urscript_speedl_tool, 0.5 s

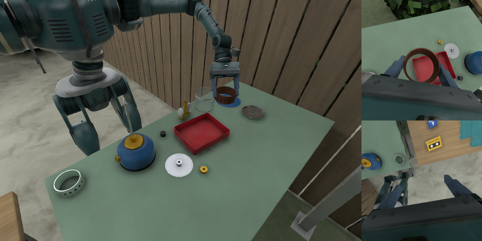R -552 116 230, 0 100 0, -76 0 -66, 110. L 180 373 604, 7 74 -67, -99 -1 -11, 80. Base. Camera 570, 0 65 76, 100 0 0

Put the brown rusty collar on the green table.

speedl(in_tool([0.000, 0.000, 0.000, 0.00, 0.00, 0.00]), a=5) # right
rq_move(0) # right
speedl(in_tool([-0.188, -0.155, 0.137, 0.00, 0.00, 0.00]), a=5) # left
rq_move(88) # left
set_base([0.000, 0.000, 0.000])
